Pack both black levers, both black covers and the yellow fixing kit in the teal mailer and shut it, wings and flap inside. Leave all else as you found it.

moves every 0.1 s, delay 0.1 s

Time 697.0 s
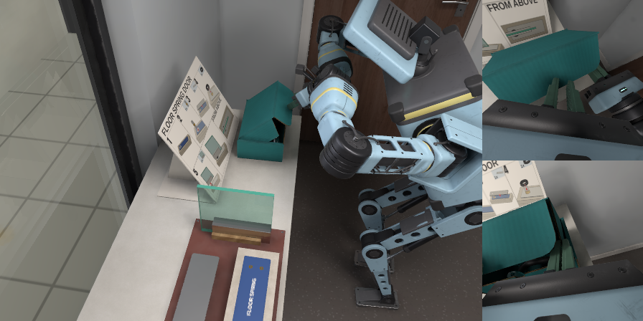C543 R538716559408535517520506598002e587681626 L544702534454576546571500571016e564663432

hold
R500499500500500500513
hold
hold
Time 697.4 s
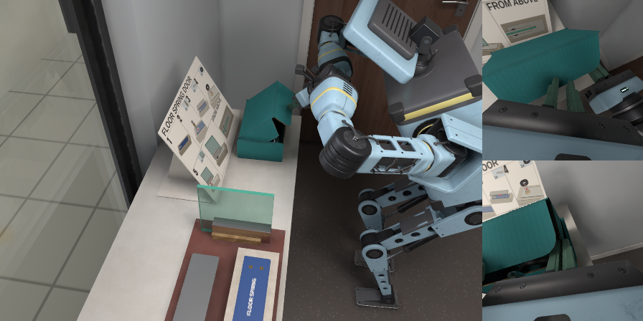C543 R538715559408535516520506598015e587680626 L544702534454576546571500570016e564663432

R500501500
hold
R505500499500501500500e498496495
R513499498501502499500e496487491
R518498502503503497500e497479490 Le500500500
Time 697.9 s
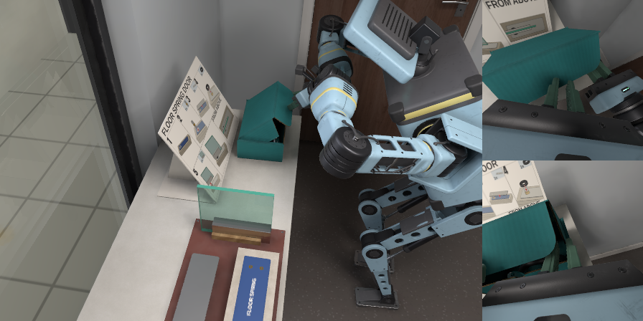C543 R540715559408535518521506598015e586678625 L544703534455577545571500571016e564663432

R519496509504506493500e500476491
R513494518504508489500e506472498
R504492525503509486500e514466507
R491488529500508484500e522468519
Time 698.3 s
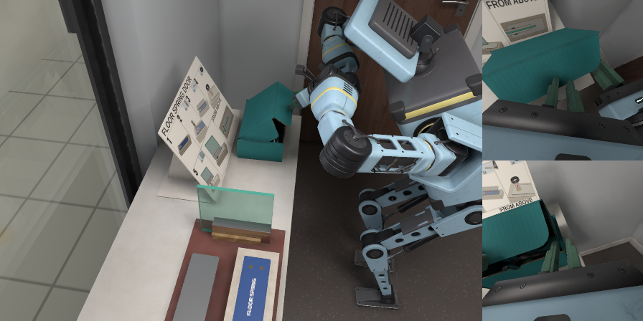C543 R546714564415544528530497595015e589666624 L544703534455577546571500571016e564663432

R480483529496505484500e525481525
R470481523494502484500e520491522
R462481514492499486500e512496513
R456483501491496487500
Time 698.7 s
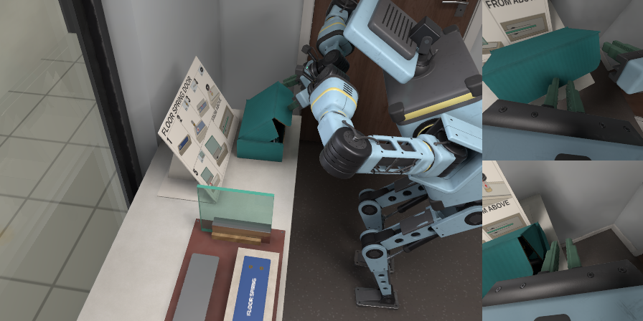C543 R536706575430564531535493594015e597660633 L544703534455577545571500571016e564663432

R454487491492494488500
R454494481494494488500
R456501474494493488500
R460509468494493488500
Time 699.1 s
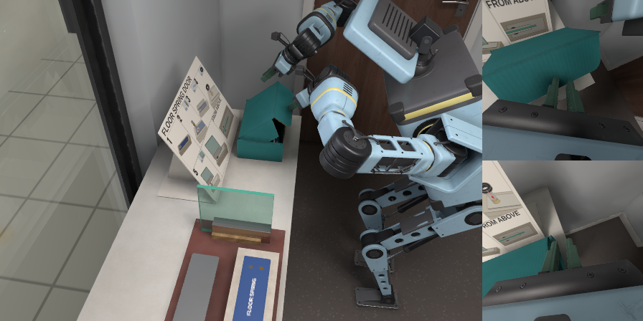C543 R517702570442579519527497596015e590661623 L544703534455577545571500571016e564663432

R463514465494494488500
R468520463494494487500
R472525463495494487500
R479528465497495487500
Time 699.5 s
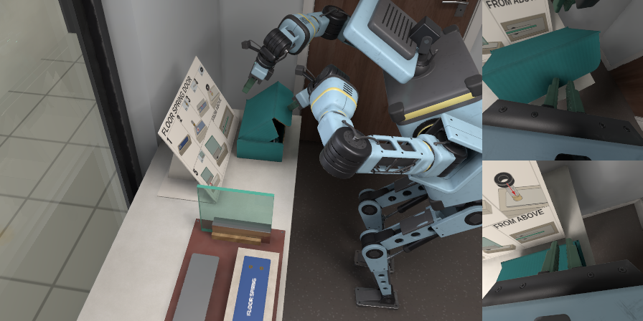C543 R502708555457590506518502598015e579668603 L544703534455577545571500571016e564663432

R486531467499496488500
R494532473500497490500
R501527484501498494500
R506519493501499497500
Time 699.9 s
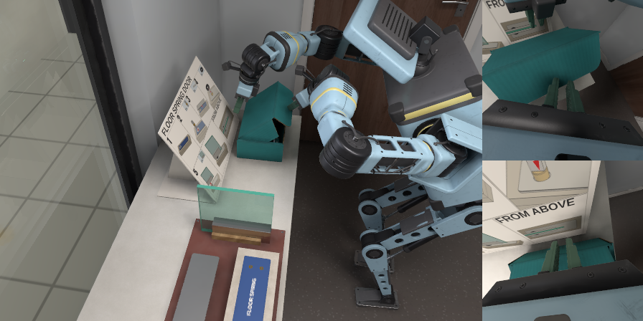C543 R497720543473596503513501599015e575675585 L544703534455577545571500571016e564663432

R510510497
R509504498
R505501500
hold
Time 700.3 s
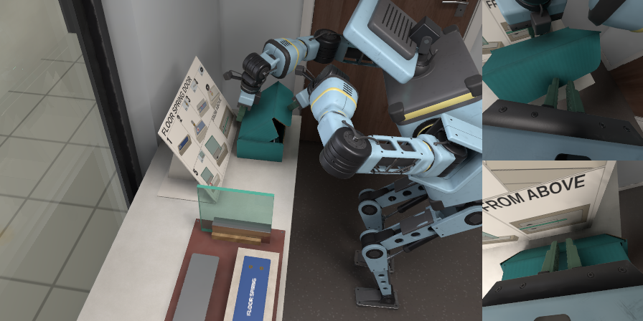C543 R500724542474596503513500599015e575676588 L544703534455577545571500571016e564663432

hold
L498507501
L497513501
L495516501
